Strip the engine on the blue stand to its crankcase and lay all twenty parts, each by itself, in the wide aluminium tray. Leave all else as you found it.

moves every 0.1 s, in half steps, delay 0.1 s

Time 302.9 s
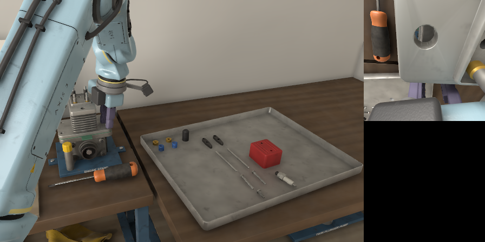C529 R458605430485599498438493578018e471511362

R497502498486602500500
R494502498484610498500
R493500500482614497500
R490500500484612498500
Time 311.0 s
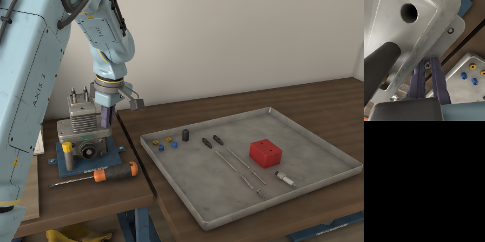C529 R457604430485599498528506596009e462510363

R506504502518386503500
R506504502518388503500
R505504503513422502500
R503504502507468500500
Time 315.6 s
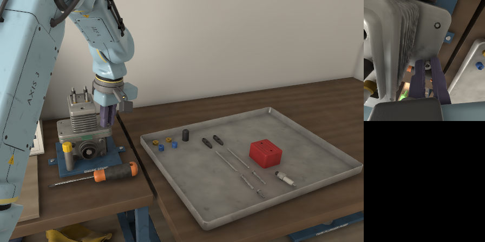C529 R457604431485599498556510582009e459509363

R506504499516388502500
R506502499513410502500
R504498501507456500500
R502496501
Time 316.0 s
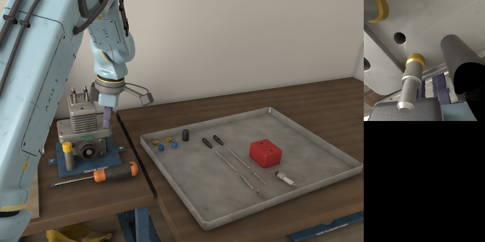C529 R458604430485599498489500599009e466510362

R502496501502500501500
hold
hold
R502488501
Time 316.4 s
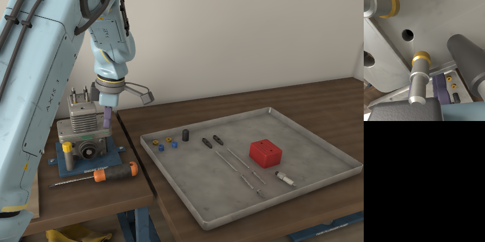C529 R458604430485599498487500599009e467510362

R502476501
R502462501
R504456498498502499500
R523462492500506497500
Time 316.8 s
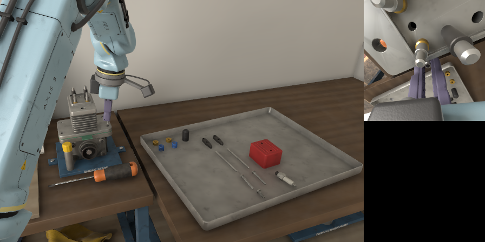C529 R458598430485599499488500599009e467509360

R546478484500512493500
R577494474501522488500
R598504466499528484500
R610510463498534482500
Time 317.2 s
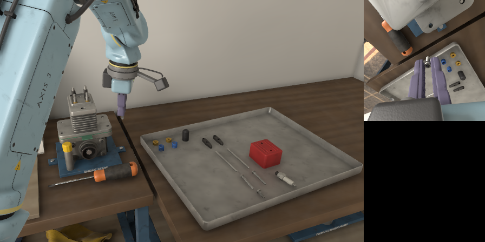C529 R473595425493600500503500600009e468504354

R613516462498538479500
R614520461495542477500
R615522459493544475500
R614524461490544476500
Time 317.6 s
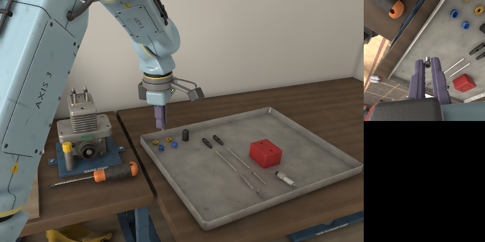C529 R495598418507600497529500596009e470504352

R612524460489546477500
R609526460487546476500
R608528459486544478500
R609532460484542481500
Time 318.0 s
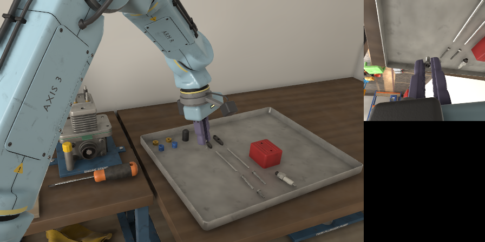C529 R519603409521597484560500580009e473508357

R609534460483542483500
R607536461483540486500
R604538461485536487500
R595542467485530490500
